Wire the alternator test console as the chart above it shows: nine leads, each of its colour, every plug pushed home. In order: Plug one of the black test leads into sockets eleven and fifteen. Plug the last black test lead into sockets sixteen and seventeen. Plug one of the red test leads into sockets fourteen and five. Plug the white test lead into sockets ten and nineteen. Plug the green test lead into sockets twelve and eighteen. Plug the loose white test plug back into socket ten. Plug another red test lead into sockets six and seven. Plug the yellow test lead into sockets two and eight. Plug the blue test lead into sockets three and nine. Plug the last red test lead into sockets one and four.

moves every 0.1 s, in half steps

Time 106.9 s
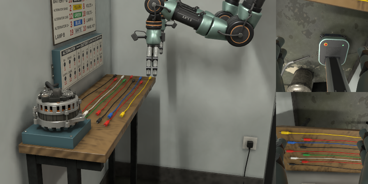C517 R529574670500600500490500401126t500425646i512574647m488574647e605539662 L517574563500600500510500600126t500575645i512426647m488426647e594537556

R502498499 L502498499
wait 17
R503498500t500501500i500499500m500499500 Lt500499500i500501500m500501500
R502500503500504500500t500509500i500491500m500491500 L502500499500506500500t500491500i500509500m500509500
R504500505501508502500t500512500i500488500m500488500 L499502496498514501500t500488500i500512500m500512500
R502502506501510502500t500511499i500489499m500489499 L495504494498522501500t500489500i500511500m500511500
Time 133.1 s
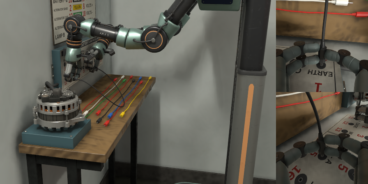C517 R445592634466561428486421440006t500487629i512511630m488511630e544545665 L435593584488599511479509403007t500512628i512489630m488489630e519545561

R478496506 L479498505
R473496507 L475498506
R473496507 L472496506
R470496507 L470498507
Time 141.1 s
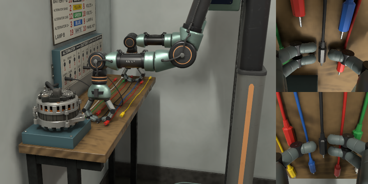C517 R497626699506599513402503520016t500483630i512516630m488516631e571557673 L466626554500599484598497478017t500518629i512484630m488483631e544557548

Ri500495500m500495500 Lt500495500i500504501m500505500
Rt500504500i500495500m500495500 Lt500496500i500505500m500505500
Rt500499499i500499500m500499499 Lt500502500i500501500m500503500
Rt500503498i500497499m500496498 Lt500499499i500502499m500502499
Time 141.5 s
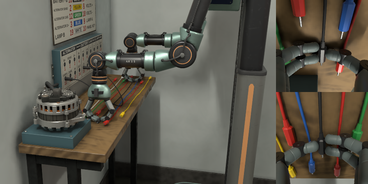C517 R497626699506599513402503520010t500486630i512513631m488512631e571557673 L466626554500599484598497478010t500514630i512487631m488488631e544557548

R502500499t500507496i500494497m500494497 Lt500496497i500503498m500503497
Rt500508496i500493497m500493497 Lt500492495i500505497m500505496
Lt500493496
Rt500507496 Lt500493497i500506498m500505498
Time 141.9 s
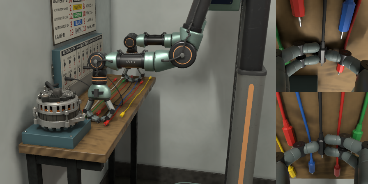C517 R497626699506599513402503520008t500487629i512512630m488511631e571557673 L466626554500599484598497478008t500513628i512488630m488489630e544557548

hold
Lm500506498
hold
hold
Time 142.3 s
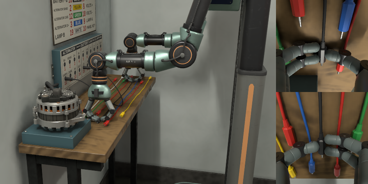C517 R497626699506599513402503520008t500487629i512512630m488511631e571557673 L466626554500599484598497478008t500513629i512488630m488489630e544557548

R500478493t500509495i500492496m500492496 L504482505t500492495i500507496m500507496
R497456485498496501500t500514491i500488494m500487493 L504464512500502500500t500487492i500511494m500512494
R490442480498488504500t500516489i500486492m500486491 L502454516500506500500t500485490i500513493m500513492
R486442478498480507500m500485491 L503454515500512500500t500484490i500513493m500514492
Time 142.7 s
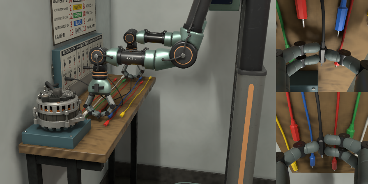C517 R497620697505599513402503518007t500487629i512511630m488511631e572557672 L467621555500599484597497477007t500513629i512489630m488489630e545557549

R482440476497472510500t500517488 L499454513500520500500t500483489i500513493m500515492
R478438474495466511500m500486492 L498456511500526500500
R478438474493462510500 L497456512501528502500
R476438473493462510500 L499456513501532502500
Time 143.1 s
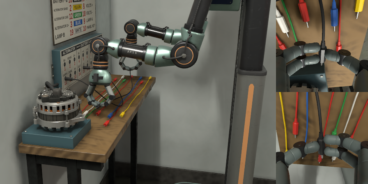C517 R492606691495599509400495494006t500487629i512511630m488511630e572558669 L466611559496599485592497460007t500513629i512489630m488489631e546557551

R478438474494462512500 L499454513500532500500
R478438474494462512500 L498456511500532500500
R478438474495462511500 L497454512500532500500
R476438473494462512500 L498454511500532500500
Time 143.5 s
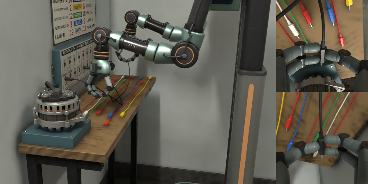C517 R487595686486599503405488470006t500487629i512511630m488511631e570557668 L465603561493599486582498442007t500513629i512489630m488489631e546557553

R476438473494462512500 L497454512501532502500
R477440475493462510500 L498456511501532502500
R477438475493462510500 L498456511500532500500
R477438475494462512500 L498456511500530500500
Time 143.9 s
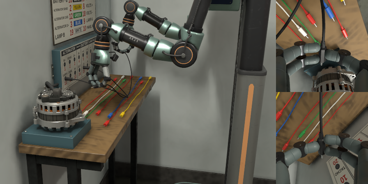C517 R481582680479597494419479446006t500487629i512511630m488511631e565556668 L465594563489599489566499425007t500513629i512489630m488489631e546557554

R477438475494462512500 L497454512500530500500
R478442474495464511500 L498458511500530500500
R482450479494470509500 L499466508500524500500
R484458482495476506500 L500472507503520500500
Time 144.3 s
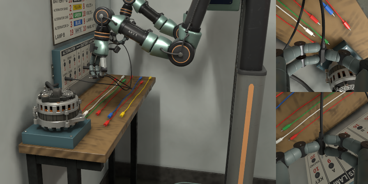C517 R476569674473595483440470426006t500487629i512511630m488511631e559553669 L464584566487599492547499412007t500513629i512489630m488489631e544556556

R490470490496482505500 L501480504502514499500
R495482494498490504500 L501488502500508500500
R500490497 L501492502
R502496499500498500500 L503496500
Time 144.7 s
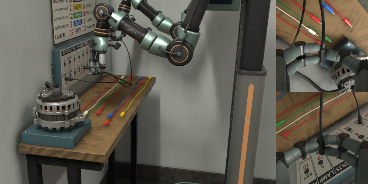C517 R474565673473594479447467422006t500487629i512511630m488511631e556552671 L463582567487599493540499408007t500513629i512489630m488489631e543556556

R502498499
hold
B500499499
B498494490
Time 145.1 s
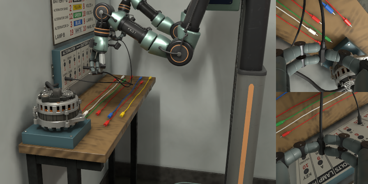C517 R474565672473594479447467422006t500487629i512511630m488511631e556552671 L463582567487599493540499408007t500513629i512489630m488489631e543556556

B494484474
B490473456
B486464442
B484459434
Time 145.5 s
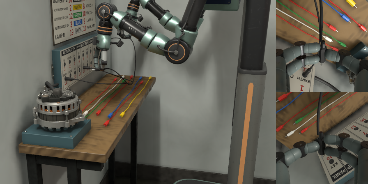C517 R488565693471594482439468428006t500487629i512511630m488511631e570552683 L465582590486599495530500404007t500513629i512489630m488489631e544556572

B484460436
B486464442
B489473455
B494485474
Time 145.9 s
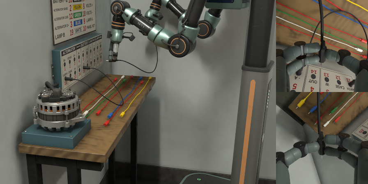C517 R515565725468594486428466439006t500487629i512511630m488511631e592552699 L476581626485599496514499401007t500513629i512489630m488489631e548556593

hold
hold
hold
hold
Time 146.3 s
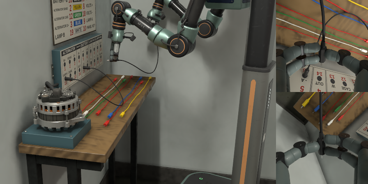C517 R516565725468594487427467440006t500487629i512511630m488511631e594552700 L475582628485599497512499401007t500513629i512489630m488489631e548556595

hold
hold
hold
hold
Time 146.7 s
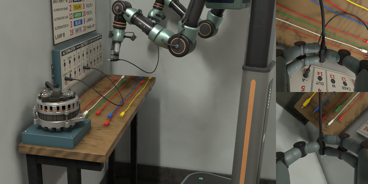C517 R517565726468594487427467440006t500487629i512511630m488511631e594552700 L476581628485599497512499401007t500513629i512489630m488489631e548556595

hold
hold
L488504514500508500500
L474510532500518500500
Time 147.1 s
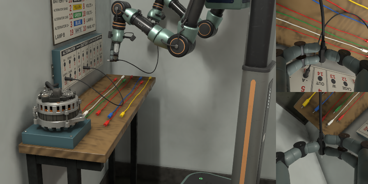C517 R517565726468594487427467440006t500487629i512511630m488511631e594552700 L475582629485599498510499400007t500513629i512489630m488489631e548556596

L460516547500526500500i500513493m500515490
L448518555502530499500
L444520556503532500500
L446520552503528500500
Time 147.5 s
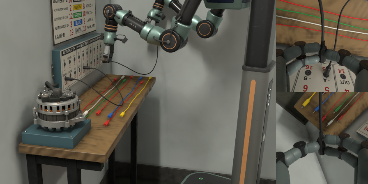C517 R517565726468594487427467440006t500487629i512511630m488511631e594552700 L464586640486599501490499401007t500513629i512489630m488489631e539552602

L452522540501520502500
L456520525501512502500
L462520513
L468516506
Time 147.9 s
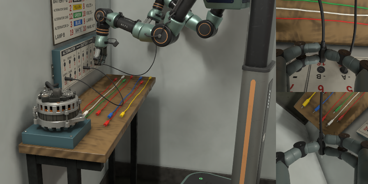C517 R517565726468594487427467440006t500487629i512511630m488511631e594552700 L455591646486599503479500402007t500513629i512489630m488489631e531547606

L482510503
hold
hold
hold
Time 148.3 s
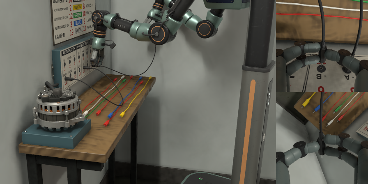C517 R517565726468594487427467440006t500487629i512511630m488511631e594552700 L452593647486599503479500402007t500513629i512489630m488489631e529546606

L502498499
hold
hold
L497494500
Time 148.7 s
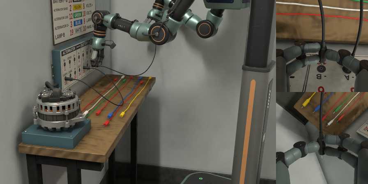C517 R517565726468594487427467440006t500487629i512511630m488511631e594552700 L452593647486599503479500402007t500513629i512489630m488489631e529546606

L491492501
L488496501500498500500
L490502503
L491502501
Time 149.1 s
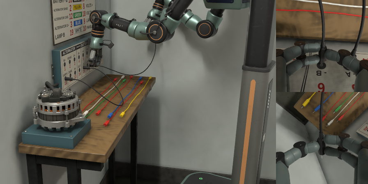C517 R517565726468594487427467440006t500487629i512511630m488511631e594552700 L449593648486599503480500402007t500513629i512489630m488489631e527544607

L491498501
hold
L496496501
hold
hold
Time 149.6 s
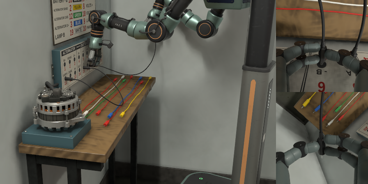C517 R517565726468594487427467440006t500487629i512511630m488511631e594552700 L449593648486599503480500402007t500513629i512489630m488489631e526543607

hold
L488496501500502500500
L480496503
L476496505
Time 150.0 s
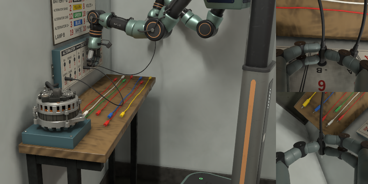C517 R517565726468594487427467440006t500487629i512511630m488511631e594552700 L447593648487599502480500402007t500513629i512489630m488489631e524542607

L474496504
hold
hold
L490494500
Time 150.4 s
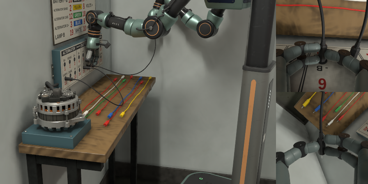C517 R517565726468594487427467440006t500487629i512511630m488511631e594552700 L446593648487599503479500402006t500513629i512489630m488489631e522540608

L502494499
L505494496
L506496498
hold
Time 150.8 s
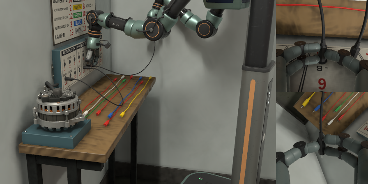C517 R516565726468594487427467440006t500487629i512511630m488511631e594552700 L446593648486599503479500402006t500513629i512489630m488489631e524542607

hold
hold
L496496501
L490498503
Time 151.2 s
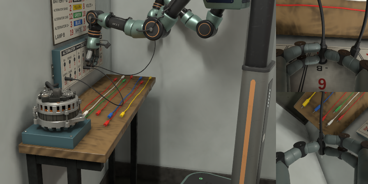C517 R517565726468594487427467440006t500487629i512511630m488511631e594552700 L446593648487599503479500402006t500513629i512489630m488489631e523541608

L488496501
hold
L491498501
L496498501
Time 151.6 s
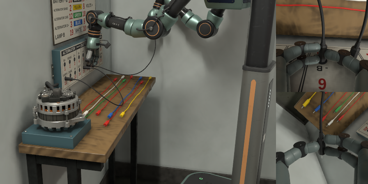C517 R517565726468594487427467440006t500487629i512511630m488511631e594552700 L446593648487599503479500402006t500513629i512489630m488489631e523541608

hold
hold
hold
L502498499500500500500
hold
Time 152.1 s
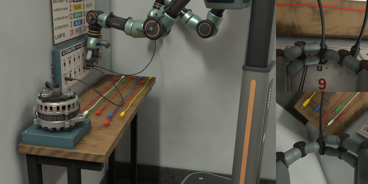C517 R517565726468594487427467440006t500487629i512511630m488511631e594552700 L446593648487599503479500402006t500513629i512489630m488489631e523541608

hold
hold
L502498499
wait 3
Lt500484489m500514492
L500498500t500492495i500506497m500507496
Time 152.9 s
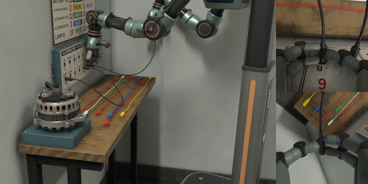C517 R517565726468594487427467440006t500487629i512511630m488511631e594552700 L446593648487599503479500402006t500513629i512489630m488489631e523541608

L496498501t500501500i500501500m500500501
L494498502t500502500i500498500m500498500
L493498500500500503500t500503500i500497500m500497500
Lt500504500i500496500m500495500
